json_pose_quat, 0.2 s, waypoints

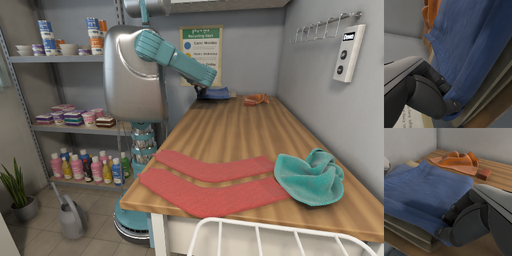R 409 207 906, 14 55 -83, 93 -37 -9, 2, tips 16 30 125, 21 47 125, 3 47 126. L 494 387 906, 12 49 -86, -92 37 9, 3, tips 15 -30 125, 21 -47 125, 5 -48 126. Base. Camera 18 -1079 1163, 23 91 -36, 97 -25 -2
{"right": {"position": [0.409, 0.207, 0.906], "rotation": [0.200, -0.797, -0.527, -0.218], "gripper": 0.002, "thumb": [0.016, 0.030, 0.125], "index": [0.021, 0.047, 0.125], "middle": [0.003, 0.047, 0.126]}, "left": {"position": [0.494, 0.387, 0.906], "rotation": [0.191, -0.530, 0.806, 0.181], "gripper": 0.003, "thumb": [0.015, -0.030, 0.125], "index": [0.021, -0.047, 0.125], "middle": [0.005, -0.048, 0.126]}, "base": [0.000, 0.000, 0.000]}

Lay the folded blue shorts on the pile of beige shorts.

{"right": {"position": [0.409, 0.206, 0.905], "gripper": 0.000, "thumb": [0.020, 0.070, 0.107], "index": [0.018, 0.024, 0.112], "middle": [0.006, 0.035, 0.118]}, "left": {"position": [0.494, 0.388, 0.905], "rotation": [0.190, -0.529, 0.806, 0.183], "gripper": 0.000, "thumb": [0.020, -0.070, 0.107], "index": [0.018, -0.023, 0.112], "middle": [0.005, -0.034, 0.117]}}
